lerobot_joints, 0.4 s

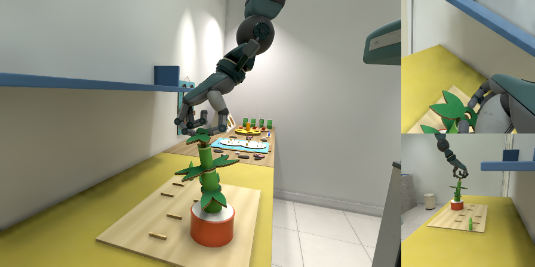R joints -7 52 116 -20 25, 560 87 232, -6 25 -97, 97 -22 -12, 15, tips 17 26 107, 17 66 108, 6 45 66. Torso joints 898. Camera 563 521 324, 0 -98 -19, -100 -1 4
{"j1.pos": -6.8, "j2.pos": 51.9, "j3.pos": 115.8, "j4.pos": -19.9, "j5.pos": 24.7, "grip.pos": 15, "thumb_x.pos": 17.3, "thumb_y.pos": 25.6, "thumb_z.pos": 106.8, "index_x.pos": 17.3, "index_y.pos": 66.1, "index_z.pos": 108.0, "middle_x.pos": 6.0, "middle_y.pos": 44.5, "middle_z.pos": 65.7, "t1.pos": 898.2}

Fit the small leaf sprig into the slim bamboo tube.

{"j1.pos": -6.7, "j2.pos": 54.2, "j3.pos": 115.2, "j4.pos": -21.7, "j5.pos": 24.7, "grip.pos": 11, "thumb_x.pos": 16.8, "thumb_y.pos": 27.0, "thumb_z.pos": 105.6, "index_x.pos": 18.2, "index_y.pos": 62.4, "index_z.pos": 107.2, "middle_x.pos": 6.1, "middle_y.pos": 44.5, "middle_z.pos": 65.8, "t1.pos": 898.2}
